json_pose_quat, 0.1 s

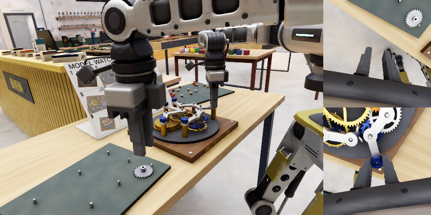R 328 -113 96, 0 0 -100, -10 -100 0, 21. L 548 265 167, 0 0 -100, -40 -92 0, 22. Base. Camera 506 600 363, 1 -93 -36, -100 1 -7
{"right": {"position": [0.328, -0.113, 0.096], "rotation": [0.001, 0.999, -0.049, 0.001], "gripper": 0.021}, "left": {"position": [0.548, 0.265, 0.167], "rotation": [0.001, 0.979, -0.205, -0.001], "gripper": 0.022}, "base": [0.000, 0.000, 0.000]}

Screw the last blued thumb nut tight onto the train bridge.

{"right": {"rotation": [0.001, 0.957, -0.290, 0.001], "gripper": 0.000}, "left": {"rotation": [0.000, 0.979, -0.205, -0.001]}}
